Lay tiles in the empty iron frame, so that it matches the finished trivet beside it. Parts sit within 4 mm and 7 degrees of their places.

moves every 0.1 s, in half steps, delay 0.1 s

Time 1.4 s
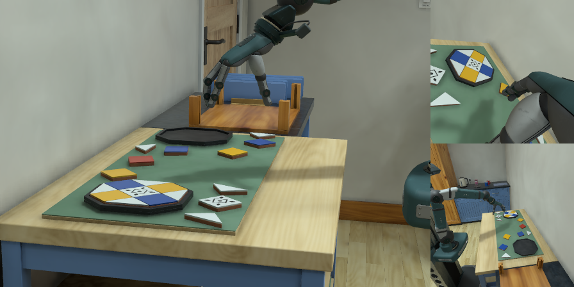C513 R513560603500600499402500480096t515488623i521606624m504606625e626491631

hold
Rm500498500
Ri498500500m500481499
Ri496500500m500456485
Ri495500500m501445462
Rm502460457
Ri498500500m502483469
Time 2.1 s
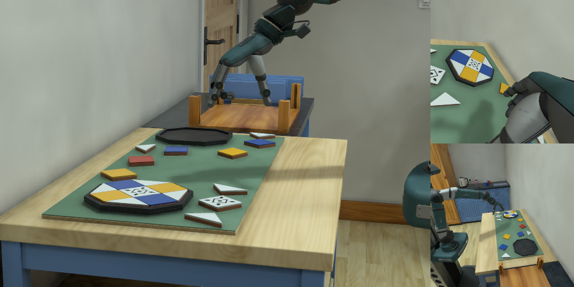C513 R513560603500600499402500480076t515488623i517605624m505552599e626491631

Rm501496487
Rm500499494
Rt500501500i500499500m500500496
R496512489498500500500t500512501i500489501
R489530471494502499500t500514501i500488501
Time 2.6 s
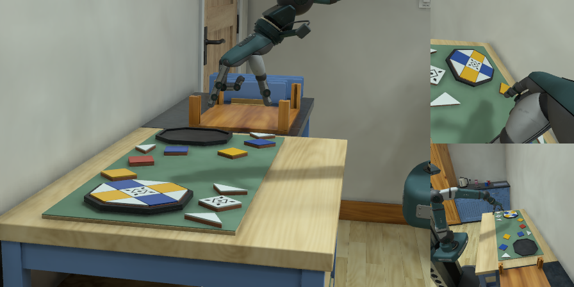C513 R513560603500600499402500480070t515489623i516604624m506544575e626491631

R484548452489504498500t500514501i500486501
R480558441487506498500t500506501i500494501m500500499
R479562435487506498500t500516500i500483500m500500497
R476564433486506498500t500507500i500495500m500500499
R479558439488506500500t501515499i501487499m500500498
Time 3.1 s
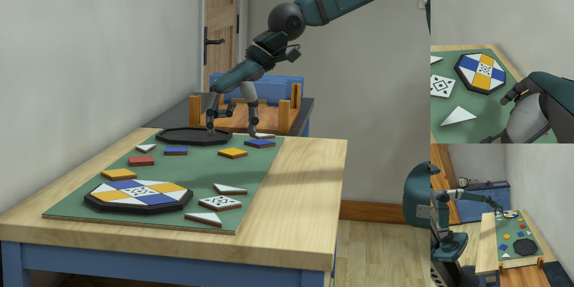C513 R509573590502599490401500485037t515510625i516582626m506544573e617493628

R485548450490504500500t500494500i500507500m500500501
R492532465492504499500i499507500
R495514485m500500502
hold
hold
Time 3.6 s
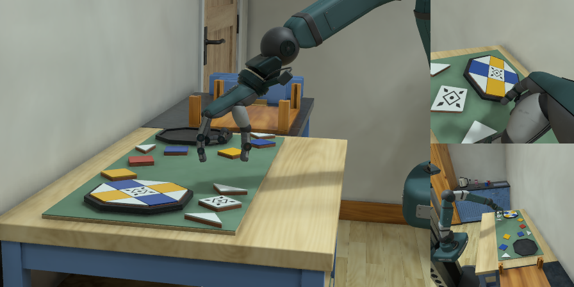C513 R506582580502599483401500488043t515507625i515587626m506544574e609496623

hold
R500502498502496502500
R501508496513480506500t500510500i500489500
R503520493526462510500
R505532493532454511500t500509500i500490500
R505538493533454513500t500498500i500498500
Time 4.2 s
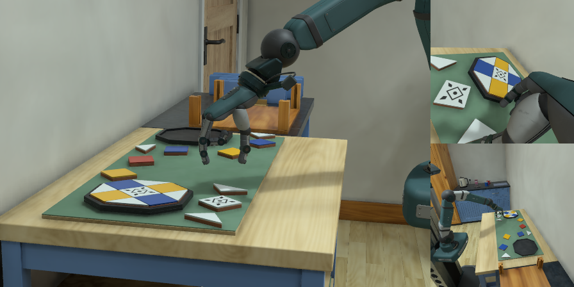C513 R506584580500600492403498475033t515513625i515579626m506544574e608496623

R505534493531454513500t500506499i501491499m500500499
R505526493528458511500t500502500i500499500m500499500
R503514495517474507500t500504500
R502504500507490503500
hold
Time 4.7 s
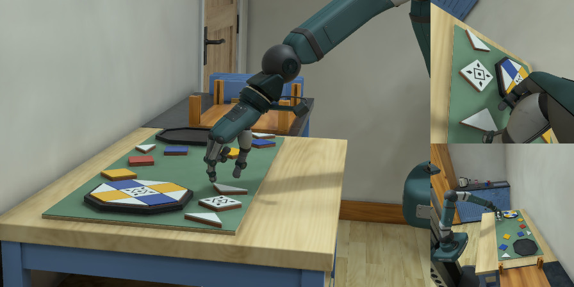C513 R506591579489598515419500441026t515518625i515573626m506543574e605497621

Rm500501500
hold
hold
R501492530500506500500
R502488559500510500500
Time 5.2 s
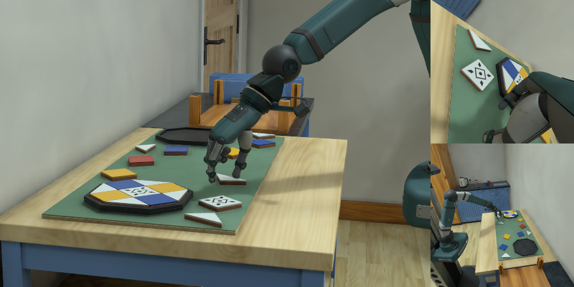C513 R506591580489598515419500441026t515518625i515575626m506544574e605497621

R504490572500512500500
R503500566500512500500
R501508553500510500500
R501510538502506500500
R498506523
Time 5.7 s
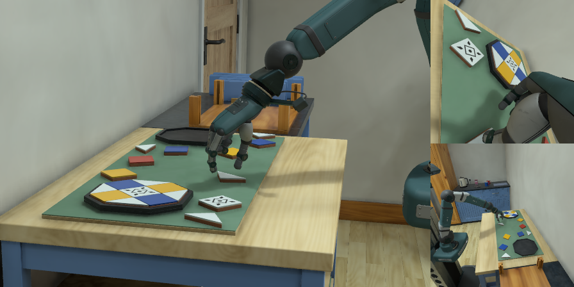C513 R507591594490598516414500449026t515519625i515575626m506544574e609495625

hold
hold
hold
hold
R500498512498504500500
R500498524498508500500
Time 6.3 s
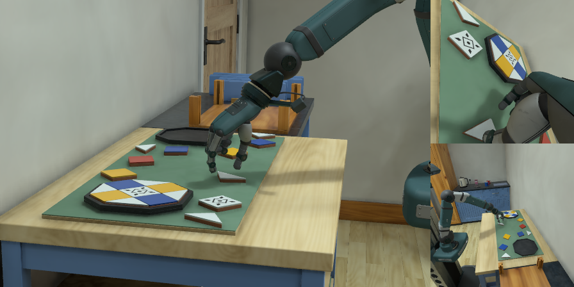C513 R507591597490598517413500450026t515519625i515575626m506544574e609495626

R500498526498510498500
R502502522498508498500
hold
R499502506
R498500502
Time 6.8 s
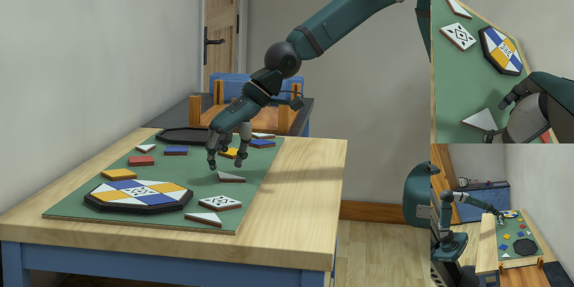C513 R507591602492598516410500455026t515519625i515575626m506544574e610495627

hold
R500502502
R500512502
R500522500
R500528500
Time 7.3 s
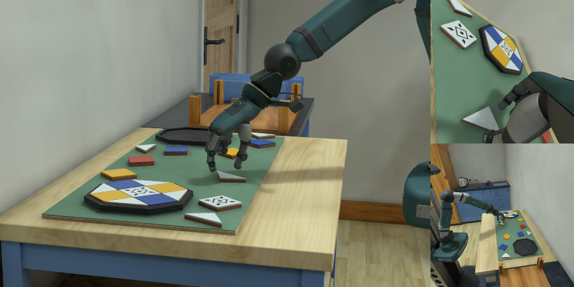C513 R507593602492598516410500455026t515519625i515575626m506544574e610495627

R500528502
R500518502
hold
Rt500501500
hold
Rt500501499
Ri500499499
R500502500t500507500i500493500
Rt500511500i500488500
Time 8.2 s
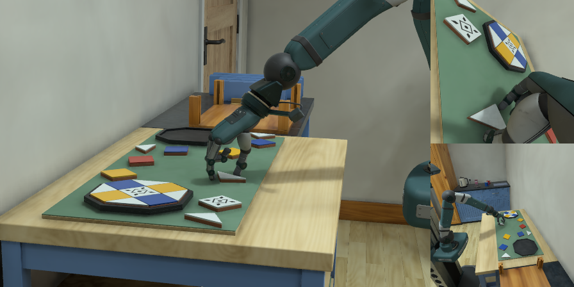C513 R507597602492598516410500456025t515519624i515575625m506544574e607496626

Rt500511500i500488500
Rt500503500i501495499
Rt500504499i501494498m500500497
hold
Rt500504499i500494499m500500497
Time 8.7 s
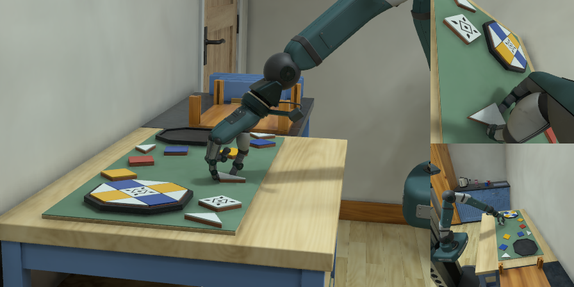C513 R507597602492598516410500455012t515528624i515566625m506544573e607496626

Rm500500497
Rm500500497
Rt501504499i501495499m500500497
hold
R500500500
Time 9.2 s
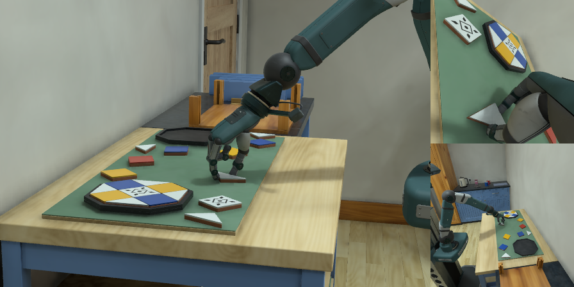C513 R507597602492598516410500455012t515528624i515566625m506544568e607496626

R502494500
R502484500
R500474500i500496499
R499466504
R494462525500506500500
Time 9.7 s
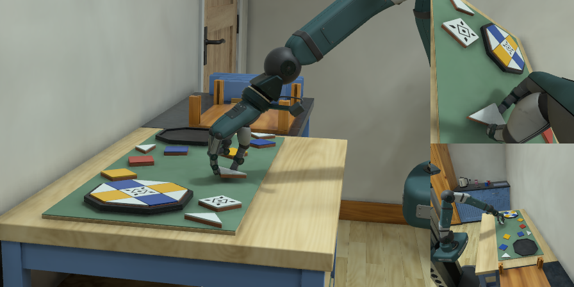C513 R507593602492598516410500455012t516528624i515566625m506544568e609495627

R490458550500512500500
R485466578500516500500
R480474597500520500500
R478482609500524500500
R479486611500524500500
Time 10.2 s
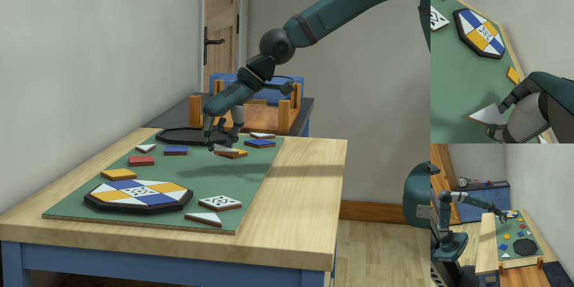C513 R504585618494598517405500467012t516528624i515566625m506544568e612494630

R479492613502522500500
R477494614502522500500
R477496614500522500500
R479496615500522500500i501495499
R479498615500522500500
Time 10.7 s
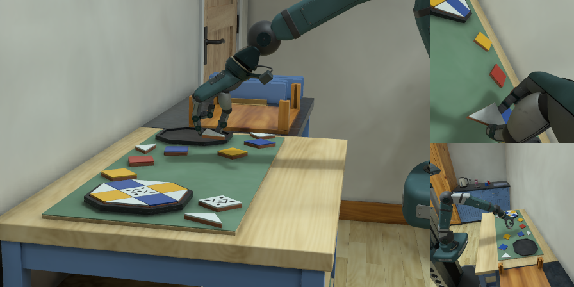C513 R498583646498598517401500487012t516528624i515566625m506544568e609495635

R479500615502520502500
R481504613502520502500
R481508613500520500500
R480510611500518500500
R481512605502516502500
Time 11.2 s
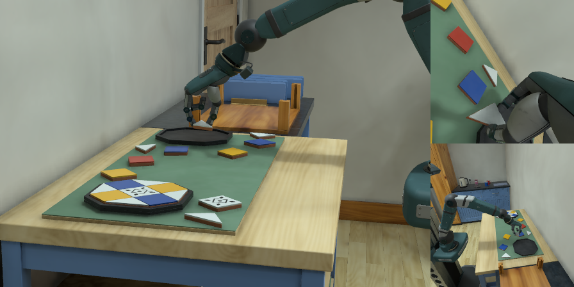C513 R493584673502598517400501506012t516528624i515566625m506544568e601499643

R485516588502514502500
R489518569500510500500
R494522548500508500500
R497520531
R498512514
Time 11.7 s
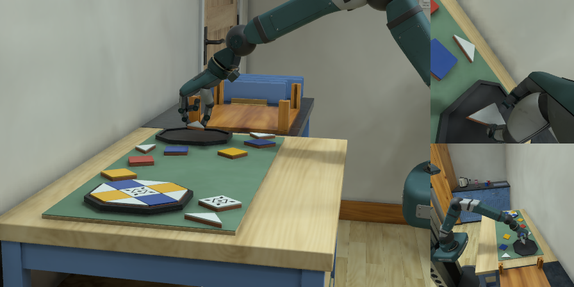C513 R490588691503598517401501516012t516528624i515566625m506544568e594504650

hold
R500500502
hold
R500502500
R500510500
R502518502
